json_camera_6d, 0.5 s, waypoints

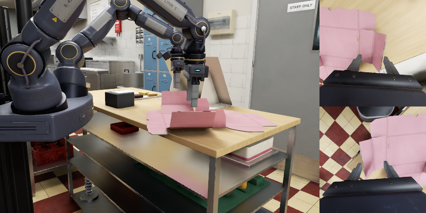R 106 -21 794, -1 96 29, -6 -29 95, 65. L 82 -101 1180, -1 99 11, -7 -11 99, 65. Base. Camera 1103, 1 -98 -20
{"right": {"position": [0.106, -0.021, 0.794], "rotation": [-0.998, 0.003, -0.061, -0.059, -0.292, 0.955], "gripper": 0.065}, "left": {"position": [0.082, -0.101, 1.180], "rotation": [-0.998, -0.001, -0.067, -0.067, -0.112, 0.991], "gripper": 0.065}, "base": [0.000, 0.000, 0.000]}

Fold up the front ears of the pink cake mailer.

{"right": {"position": [0.005, -0.013, 0.800], "rotation": [-0.998, 0.034, -0.055, -0.062, -0.268, 0.961], "gripper": 0.065}, "left": {"position": [-0.017, -0.088, 1.164], "rotation": [-0.997, 0.037, -0.060, -0.065, -0.136, 0.989], "gripper": 0.065}, "base": [0.000, 0.000, 0.000]}
